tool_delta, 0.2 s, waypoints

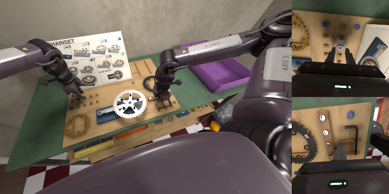R 86 511 323, 0 100 0, 33 0 -94, 0. L -395 483 350, 0 100 0, -33 1 94, 31. Base. Camera 1387, 0 83 56, 100 0 0

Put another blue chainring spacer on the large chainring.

R500500503500500500500 L500500500 B500500500
